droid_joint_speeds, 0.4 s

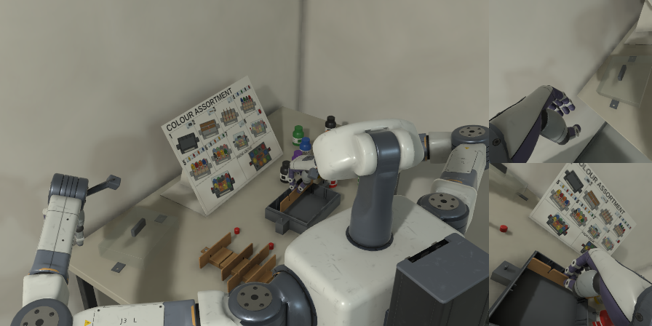R joints 87 66 -99 110 52 -42 45, 593 -276 856, 16 1 -99, 95 28 16, 0, tips 15 42 124, 24 53 125, 7 54 125, -10 40 61, -20 38 55. L joints 88 65 -77 96 72 -69 32, 615 370 972, 0 0 -100, -100 0 0, 30, tips 15 -24 124, 21 -69 126, 4 -69 125, -12 -70 122, -28 -72 109. Torso joints 603. Base. Camera -460 574 1833, 71 -45 -55, -54 -84 -2

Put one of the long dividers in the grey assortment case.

[-0.06, 0.01, 0.00, -0.06, 0.06, 0.12, -0.03, 1.00, 0.000, 0.000, 0.000, 0.000, 0.000, 0.000, 0.000, 0.000, 0.000, 0.000, 0.000, 0.000, 0.000, 0.000, 0.000, 0.00, 0.00, 0.00, 0.00, 0.00, 0.00, 0.00, 0.68, 0.000, 0.000, 0.000, 0.000, 0.000, 0.000, 0.000, 0.000, 0.000, 0.000, 0.000, 0.000, 0.000, 0.000, 0.000, 0.000, 0.000, 0.000, 0.000]
